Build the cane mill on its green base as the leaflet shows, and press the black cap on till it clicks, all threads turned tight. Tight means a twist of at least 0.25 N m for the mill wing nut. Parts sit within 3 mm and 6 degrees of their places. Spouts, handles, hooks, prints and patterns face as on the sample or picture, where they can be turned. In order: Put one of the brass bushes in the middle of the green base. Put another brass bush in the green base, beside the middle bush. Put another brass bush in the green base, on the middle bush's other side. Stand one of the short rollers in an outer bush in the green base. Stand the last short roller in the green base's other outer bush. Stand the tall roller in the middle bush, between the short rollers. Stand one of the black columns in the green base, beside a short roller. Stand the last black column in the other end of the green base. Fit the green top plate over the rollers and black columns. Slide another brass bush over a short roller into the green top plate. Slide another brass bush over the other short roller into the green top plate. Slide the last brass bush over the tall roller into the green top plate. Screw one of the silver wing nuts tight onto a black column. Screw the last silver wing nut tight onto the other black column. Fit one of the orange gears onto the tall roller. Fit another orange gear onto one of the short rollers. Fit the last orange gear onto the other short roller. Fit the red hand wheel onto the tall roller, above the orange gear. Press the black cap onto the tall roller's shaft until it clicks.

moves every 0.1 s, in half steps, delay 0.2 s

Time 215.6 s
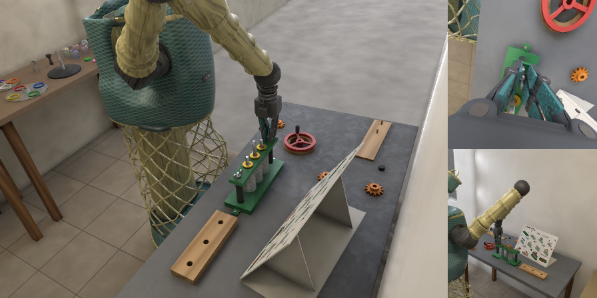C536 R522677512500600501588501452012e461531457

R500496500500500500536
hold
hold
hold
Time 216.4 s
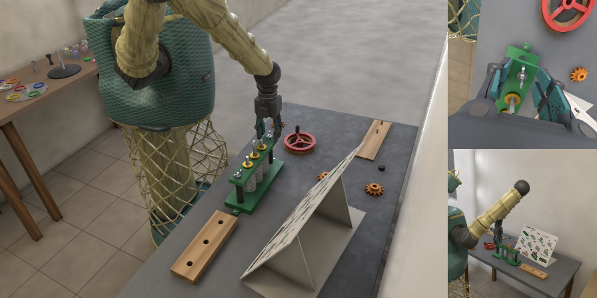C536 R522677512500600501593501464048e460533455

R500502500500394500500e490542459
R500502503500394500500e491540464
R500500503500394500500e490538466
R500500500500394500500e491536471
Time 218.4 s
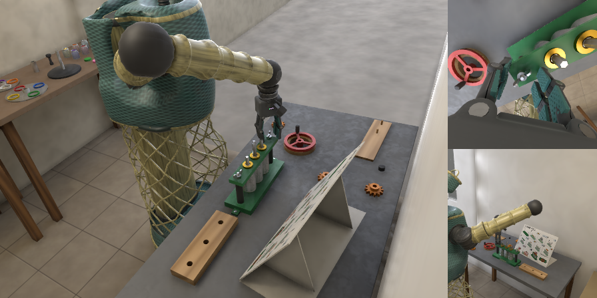C536 R522677511499600501409499458048e453564430

R500500500500400500500e497518490
R500500500500400500500
R501500502500398500500e498518491
R500500500500398500500
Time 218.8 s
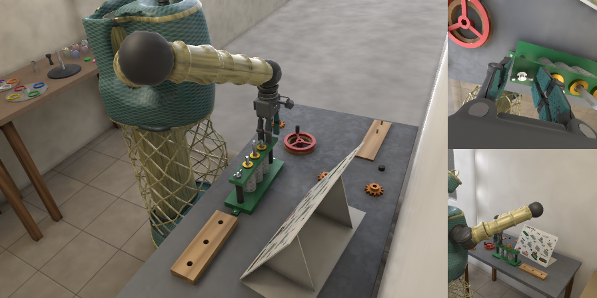C536 R522677512499600501463501407048e453567428

R500500500500400500500e496516493
R501500502502422499500
R500500503502460499500
hold
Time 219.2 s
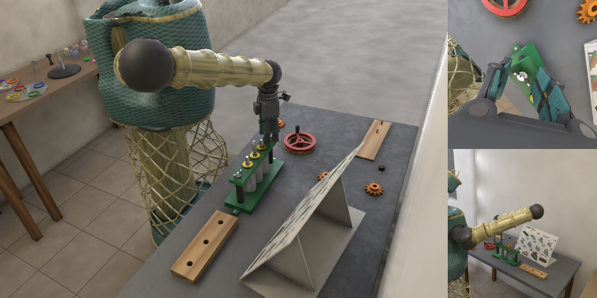C536 R522677512499600501531501405048e452571427

hold
R500500500498502501460
R500500500498502501460
R500500500500500500460
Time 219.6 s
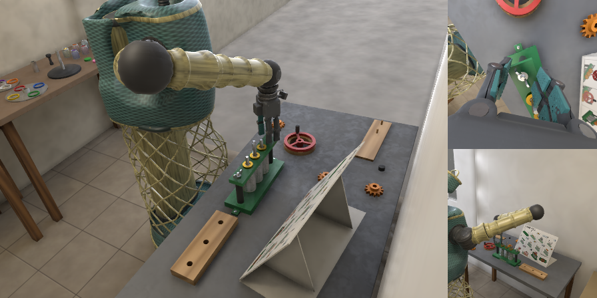C536 R522677512499600501535501406048e452570427

R500500500500500500466
hold
hold
R498500501500522500500
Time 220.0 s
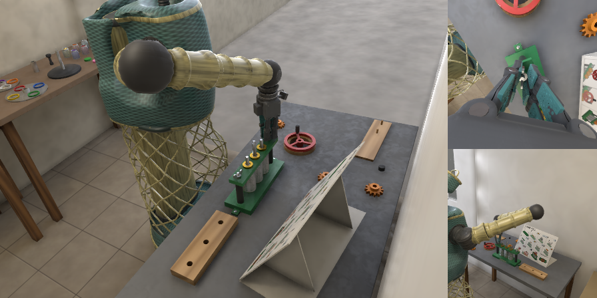C536 R522677512499600501535501406012e452570427

R498500501500562500500e501496502
R498500501500592500500
R500500500500602500500e502488506
R500500500498602501500
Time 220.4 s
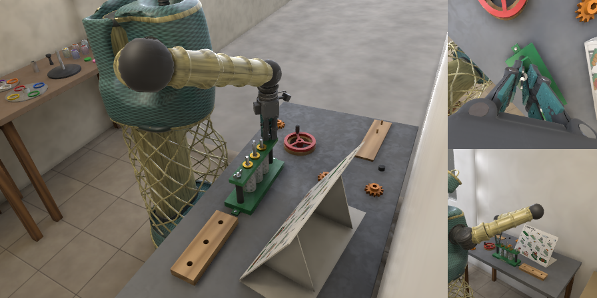C536 R522677512499600501496501400012e452569428

R500500500500604500500e501486507
R500498500500606500500
R500498500498606501500e505484509
R500498500498606501500
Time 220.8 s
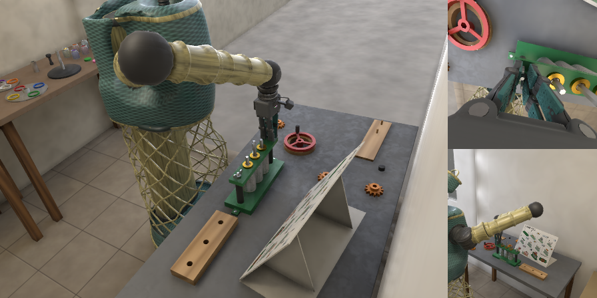C536 R522677512500600501428501431012e453565429

R500498500500606500500e503482510
R500498500498606501500
R500498500498606501500e505480512
R500498500500608500500
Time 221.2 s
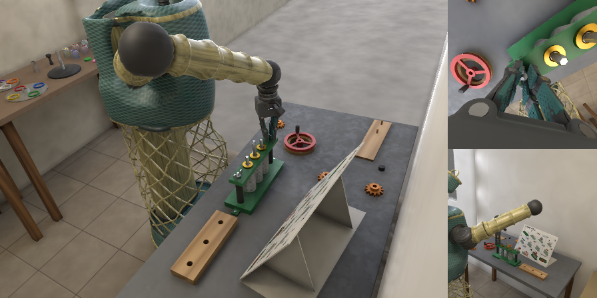C536 R522677512500600501400500503012e454561432

R500498500500608500500e503478513
R500498500500606503500
R500498500501606502500e504478515
R500498500500606500500e503478513
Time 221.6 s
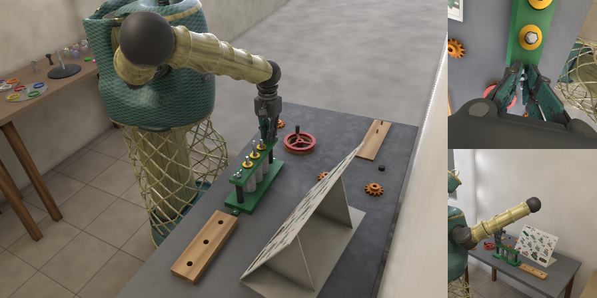C536 R522677512500600501432499573012e454557435

R500498500500606500500
R500498500500606500500e504474517
R500498500500606500500
R500498500500606500500e504472520
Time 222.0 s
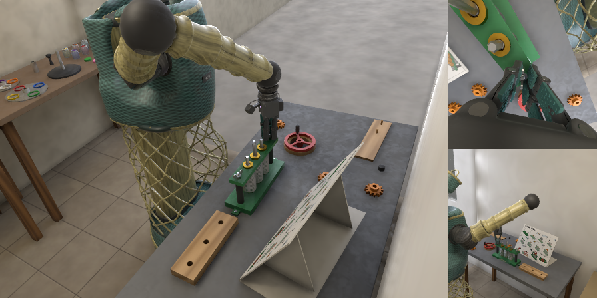C536 R522677512500600501504499600012e456551438

R500498500500606500500
R500498500500608500500e506468523
R500498500500608500500
R500496500500606500500e509466529
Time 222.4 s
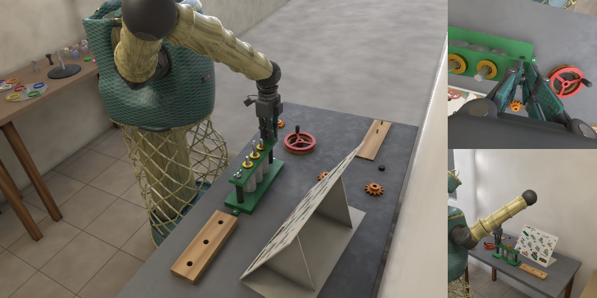C536 R522677512500600501574500567012e457545443

R500496500500606500500
R500496500500606500500e508462535
R500496500500606500500
R500496500500590500500e508466538
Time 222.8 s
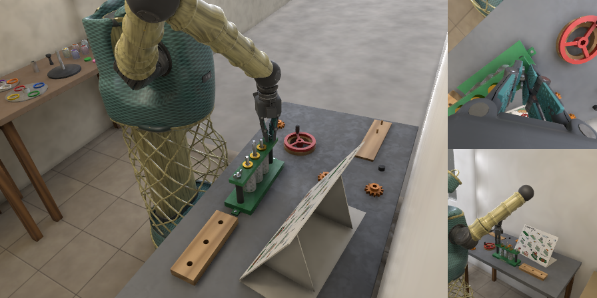C536 R522677512500600501600500494012e460537450

R500496500500550500500
hold
hold
R500496500500500500536
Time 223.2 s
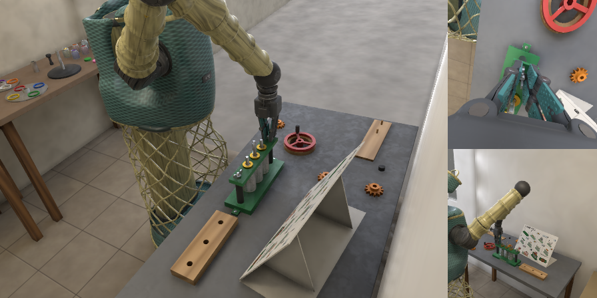C536 R522677512500600501589500454012e461532456

hold
hold
hold
R500500500501496502500
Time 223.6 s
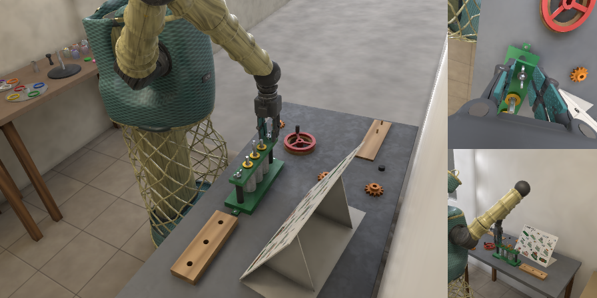C536 R522677512500600501589500454049e461532455

R500500500501464502500
R500500500500422500500e492532468
R500502500500400500500e490540459
R500500500500394500500e490542459
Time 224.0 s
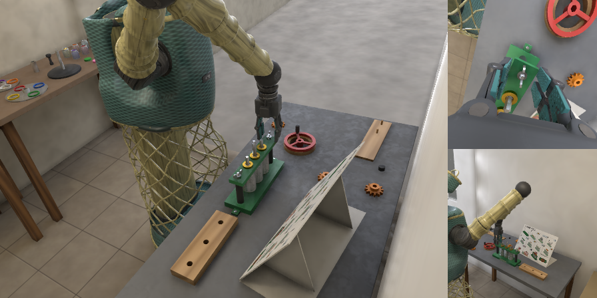C536 R522677512499600501598501481048e459536452

R500500503500394500500e491540464
R500500503500394500500
R498500501500394500500e491534471
R500500500500392500500
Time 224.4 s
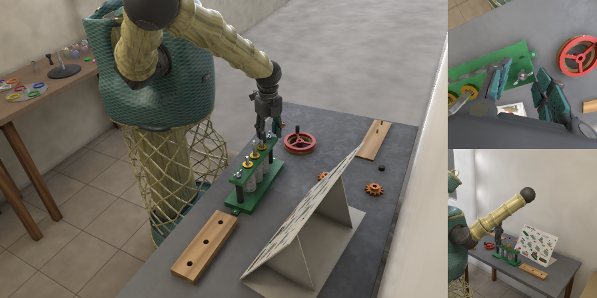C536 R522677512499600501583500556048e457544444

R500502500500392500500e493536472
R501500502502394499500
R500500500500394500500e492530478
R500498500500394500500
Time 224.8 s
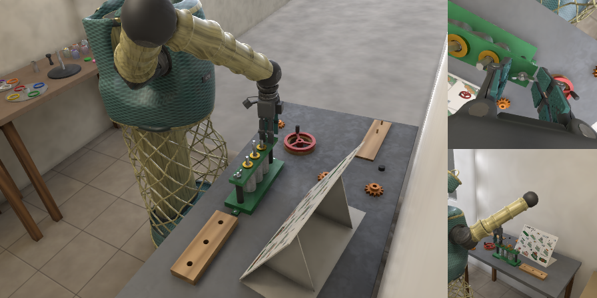C536 R522677512499600501517499598048e456551438

R500500503500394500500e496526483
R500500503500394500500
R500500500500394500500e494526484
R500500500502394499500
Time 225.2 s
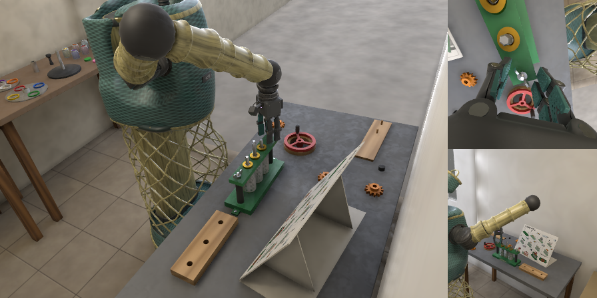C536 R522677512499600501442499581048e455556435

R500500500502396499500e493524485
R500500500500396500500e497522487
R501500502500398500500
R501500502500398500500e498522488
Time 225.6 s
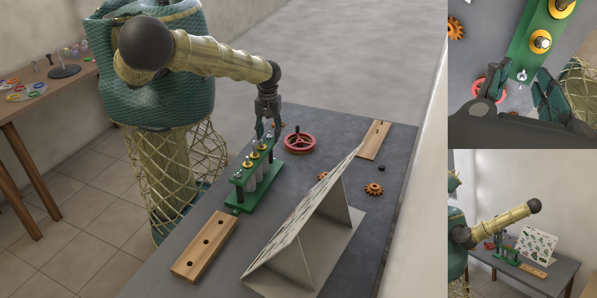C536 R522677512499600501401499517048e453561432

R498500501500398500500
R498500501500400500500e497518490
R501500502500400500500
R501500502502398499500e495518491
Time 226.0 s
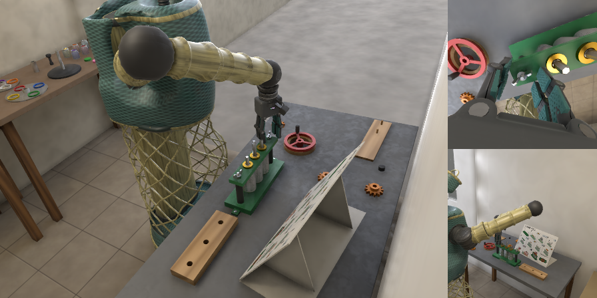C536 R522677512499600501417500445048e453565430

R501500502502398499500
R500500500500400500500e497518490
R500500500500400500500
R500500500500398500500e496516493
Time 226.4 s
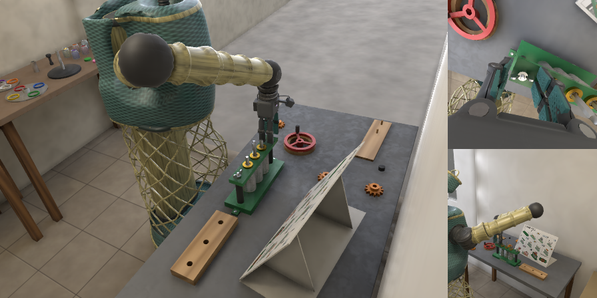C536 R522677512499600501477501403048e452569428

R498500501500410500500
R498500501500448500500
hold
hold
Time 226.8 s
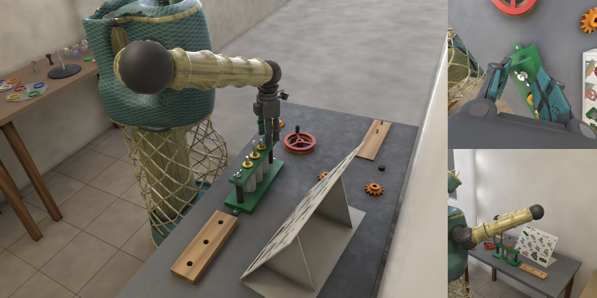C536 R522677512499600501537501407048e452571427

R500500500500502500460
R500500500500500500460
R501500502500500500460
R501500502500500500490
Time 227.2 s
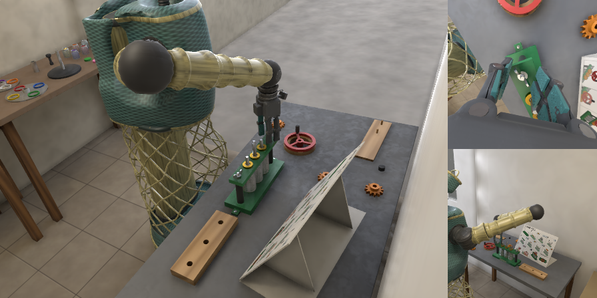C536 R522677512499600501537501407030e452571427

R498500501500500500493
R498500501500500500483
hold
hold
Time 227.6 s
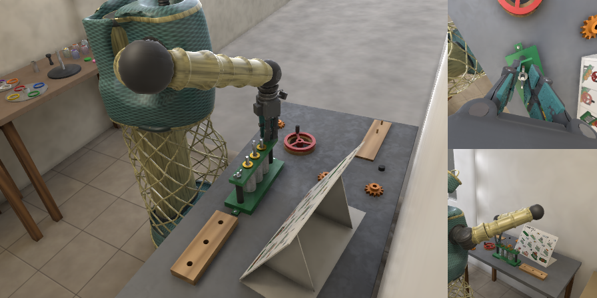C536 R522677512499600501537501407013e452571427

R500498500500514500500e499504498
R498498501500550500500
R500498500500584500500e501490504
R500498500500600500500
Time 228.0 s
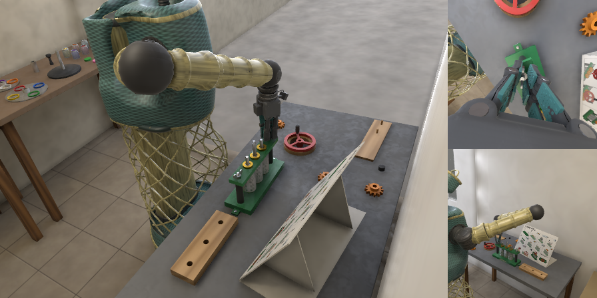C536 R522677512499600501522501402012e452570427

R500498500500602500500e501484507
R500498500498602501500e502488506
R500498500498602501500
R500498500500602500500e503482510
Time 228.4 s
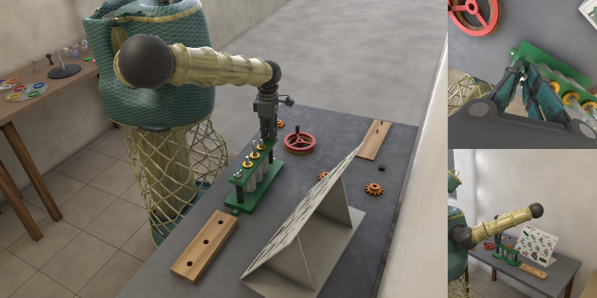C536 R522677512500600501450501413012e452568428

R500498500498602501500
R500498500498604501500e505482509
R500498500498604501500
R500498500500606500500e503482510
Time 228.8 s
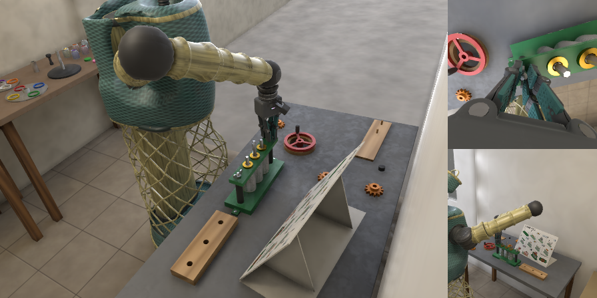C536 R522677512500600501404500472012e453564430

R500498500500606500500
R500498500501606502500e503480513
R500498500501608502500e502480512
R500498500500608500500e503480513
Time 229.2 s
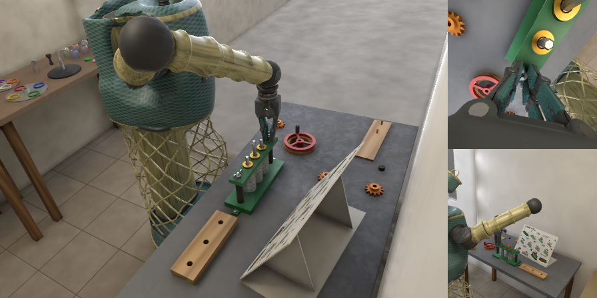C536 R522677512500600501412499548012e454559433

R500498500500606500500
R500498500501606502500e504476515
R500498500501606502500e504476515
R500498500500606500500e504474517
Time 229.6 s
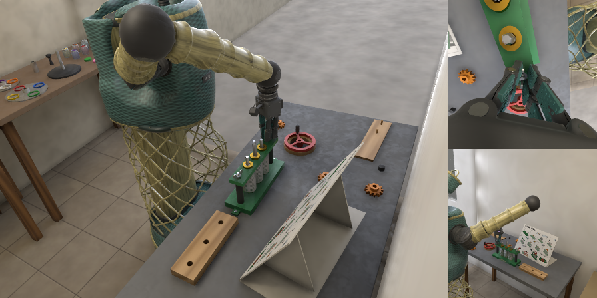C536 R522677512500600501473499596012e455554436

R500496500500608500500e504474520
R500496500500608500500
R500496500500606500500e506468523
R500496500500606500500
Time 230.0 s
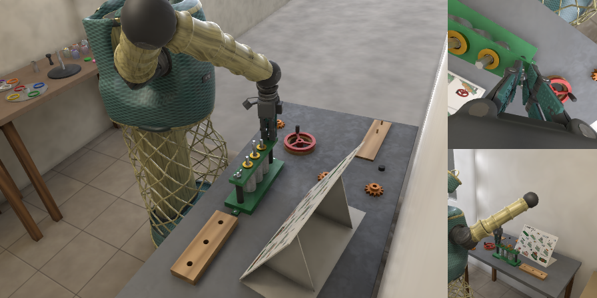C536 R522677512500600501550499586012e456548441

R500496500500606500500e506468526
R500496500500606500500
R500496500500606500500e507464533
R500496500500606500500
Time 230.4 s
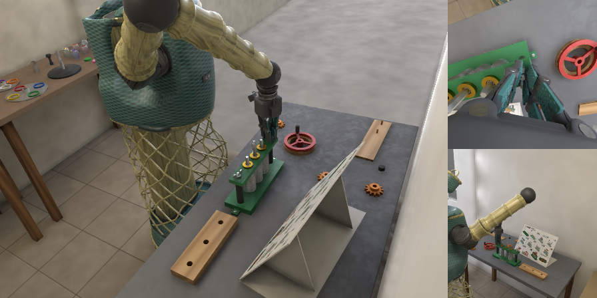C536 R522677512500600501597500525012e458541446

R500496500500604500500e509460539
R500496500500572500500
R500496500501530502500
hold
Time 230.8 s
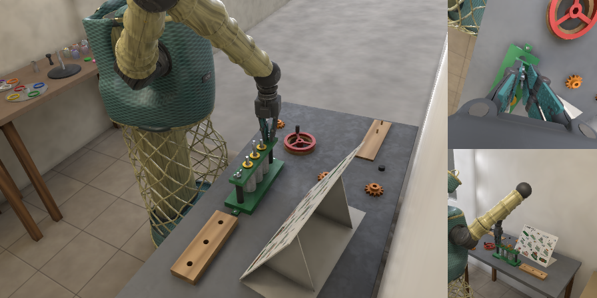C536 R522678512500600501591500458012e460534454

hold
R500496500500500500536
hold
hold
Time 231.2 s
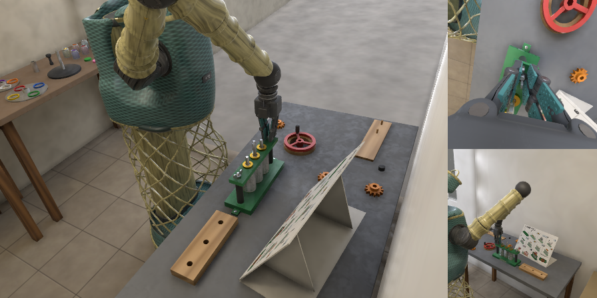C536 R522677512500600501589500455013e461533454

hold
R500500500500496500500
R500500500500464500500e496518483
R498500501498422501500e492534465
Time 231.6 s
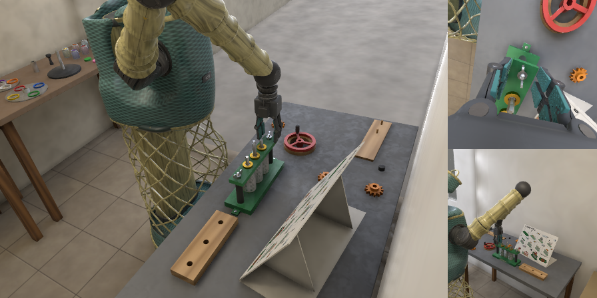C536 R522677512500600501591500459048e460533454

R500500500500400500500
R500500500500394500500e489540462
R500500503500394500500
R501500502500394500500e492538468
